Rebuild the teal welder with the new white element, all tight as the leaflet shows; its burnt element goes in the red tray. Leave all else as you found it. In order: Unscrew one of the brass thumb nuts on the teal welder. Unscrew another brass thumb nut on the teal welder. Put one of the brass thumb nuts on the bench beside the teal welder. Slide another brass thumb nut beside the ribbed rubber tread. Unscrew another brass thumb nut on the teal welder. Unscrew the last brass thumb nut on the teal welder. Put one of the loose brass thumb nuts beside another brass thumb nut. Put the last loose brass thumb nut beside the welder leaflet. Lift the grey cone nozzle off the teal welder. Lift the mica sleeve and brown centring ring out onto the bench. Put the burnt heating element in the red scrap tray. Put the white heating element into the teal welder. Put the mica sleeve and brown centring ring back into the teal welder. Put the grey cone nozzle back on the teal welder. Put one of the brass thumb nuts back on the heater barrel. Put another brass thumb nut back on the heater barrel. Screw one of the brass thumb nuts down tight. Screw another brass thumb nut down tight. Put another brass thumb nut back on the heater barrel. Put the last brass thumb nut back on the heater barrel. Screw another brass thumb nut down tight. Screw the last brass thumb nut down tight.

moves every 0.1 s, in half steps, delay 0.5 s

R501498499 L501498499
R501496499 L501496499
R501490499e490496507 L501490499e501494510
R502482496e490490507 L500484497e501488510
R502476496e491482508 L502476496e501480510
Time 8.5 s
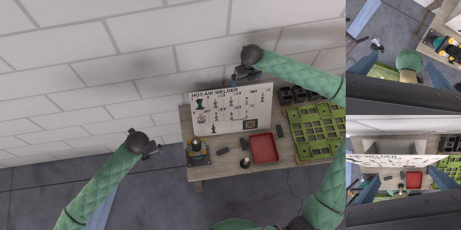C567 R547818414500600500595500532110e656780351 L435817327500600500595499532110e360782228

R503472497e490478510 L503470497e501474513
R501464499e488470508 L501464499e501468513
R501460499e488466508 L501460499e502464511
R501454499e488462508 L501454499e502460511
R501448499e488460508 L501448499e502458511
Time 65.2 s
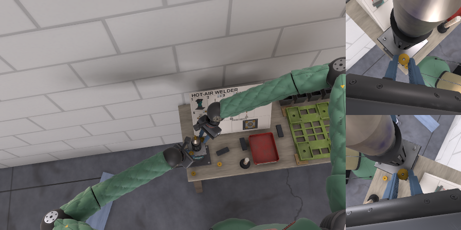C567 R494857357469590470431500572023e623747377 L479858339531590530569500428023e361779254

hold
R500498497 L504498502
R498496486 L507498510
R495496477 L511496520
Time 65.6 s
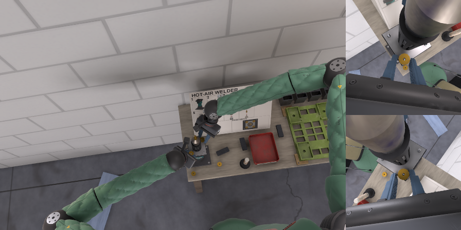C567 R494858357474590466421500562028e620748377 L478858339526590534579501438028e362782253

R491496487 L515496510
R490496501 L514496495500500500500
R505496520 L499496476
R522498529 L483496467
R526498519 L481498477
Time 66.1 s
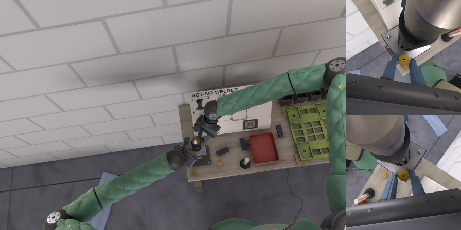C567 R493857356474590466421500562029e620748377 L479858340526590534579500438028e362782254

R520496498e507500499 L486498497
R501498477 L503498521
R484498465 L521498532
R482500478 L525498521
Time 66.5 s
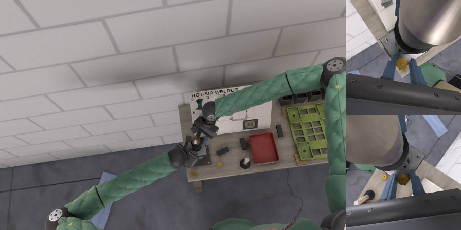C567 R492857356474590466421501562029e619749377 L480857340526590533579500438029e363783255

R489500497 L516498499
R506496519 L501498475
R522496529 L483496464e487486477
R526496519 L481496477e488486481
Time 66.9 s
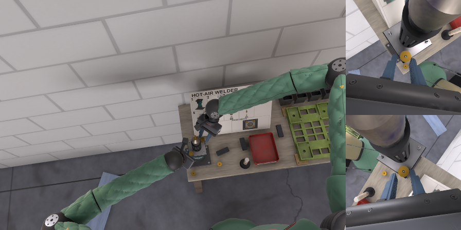C567 R494857357473590467422500562029e621748377 L478857339527590533578500438029e361782252

R520496498 L487498498e496490498
R501498477 L505498523e510500526
R483500467 L521498532
R481504477 L525496521
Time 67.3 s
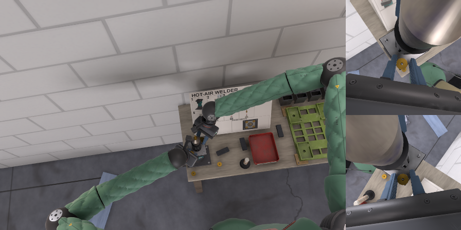C567 R492858356474590466421501562029e619749377 L480857340526590533578500438029e363783254

R487502495 L518496499
R504498519e493502501 L499496476
R522496529e511504498 L483498467
R526494519 L480498475
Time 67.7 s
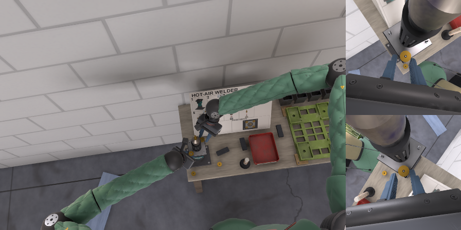C567 R495857358473590467422500562029e622748377 L478857339527590533578500438029e361781253

R520496498 L486498497
R499498476 L505498523
R483500467 L523498533
R481500477 L525498521
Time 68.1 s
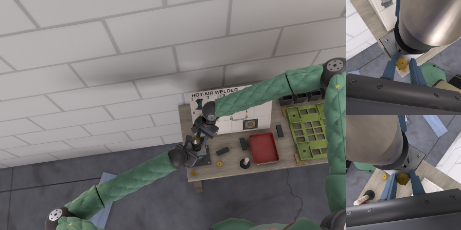C567 R492858356474590466421501562029e619748377 L480857340526591533578500438028e362782255

R489500497 L517498498
R505498517e493504501 L499496476
R520496528 L484496465
R525496518 L480496475
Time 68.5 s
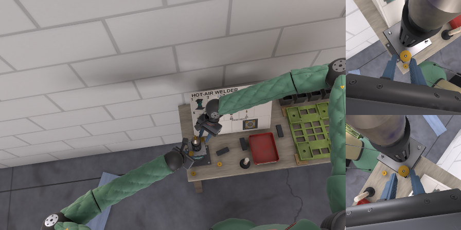C567 R495857358473590467422500562030e622748377 L478857339527590533578500438029e361781252

R520496498 L486498497
R501498477 L505498523
R486498467 L523500533e521504546
R482500475 L526498522
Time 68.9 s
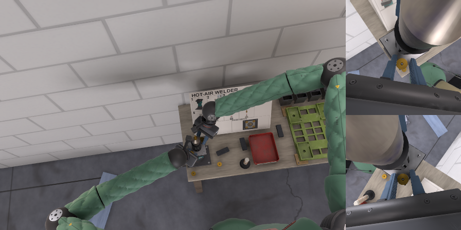C567 R492858356474590466421501562029e619748377 L480857340526591533578500438029e362783254

R487500498 L517496498
R504498519 L499496476
R522496529 L483496467
R526496519 L481498477
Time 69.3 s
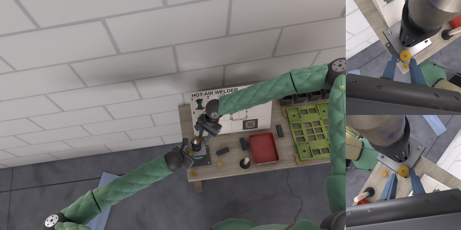C567 R494857358473590467422500562029e621748377 L478857339527590533578500438029e361782252

R520496498e507500499 L486498497
R499496476 L505498523
R484498465 L521498532
R481500477 L525498521
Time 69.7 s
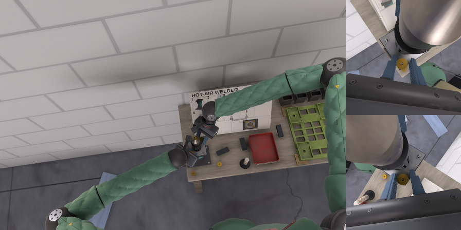C567 R492858356474590466421501562029e619749377 L480857340526591533578500438029e362783254

R489500497 L518498499
R505498517 L501498477
R522496529 L481496465e487488477
R526496519 L480496475
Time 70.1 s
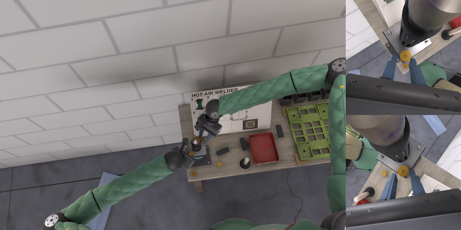C567 R494857357473590467422500562029e621748377 L478857339527590533578500438029e361782252

R520496498 L487498498
R501498477e486500502 L505498523
R483498467 L521498532
R480500475 L525496521
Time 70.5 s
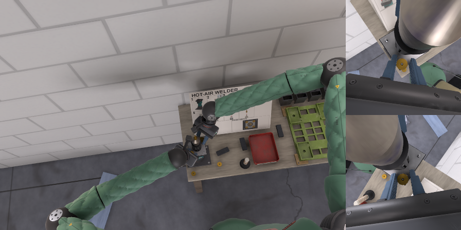C567 R492858356474590466421501562029e619749377 L480858340526590533578500438029e363783254

R485500492 L518496502
R491498503 L513496493
hold
hold
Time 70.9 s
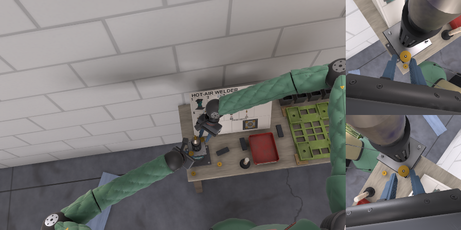C567 R495857358473590467422500562030e621748377 L478857339527590533578500438029e361781252

R514496517 L494498479
R526496531 L481498465
R527496524 L478498474
R520496498 L486498497
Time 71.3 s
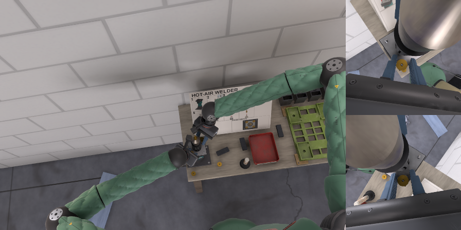C567 R491858355474590466421501562029e618748377 L481857341526591533578500438029e363783256

R499498476e486504502 L505498523
R483498467e464502506 L521498532
R480500475e464504506 L525498521
R487498498e477514502 L516498499
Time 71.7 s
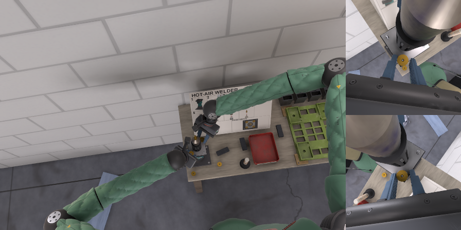C567 R494857358474590466421501562029e620749377 L479857338526590534579500438028e362782252

R505496517e499516499 L499498476
R522496529e519510496 L484496465
R526496519 L481496477
R520496498 L487498498
